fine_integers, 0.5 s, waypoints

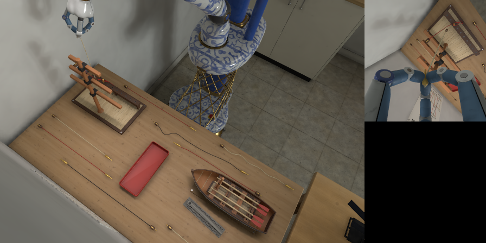R 620 -314 437, 35 -17 -92, -21 94 -26, 3, tips 0 -10 133, 8 6 133, -7 5 133. Base. Camera 1043 387 1152, -42 -22 -88, -55 83 6
62027,-31429,43703,-3662,27693,-3151,303,0,-974,13279,802,594,13346,-742,479,13306,0,0,0

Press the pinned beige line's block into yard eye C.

59040,-31463,45879,-3660,27671,-3124,874,0,645,11975,-1300,-792,11240,1356,-806,11203,1,0,0
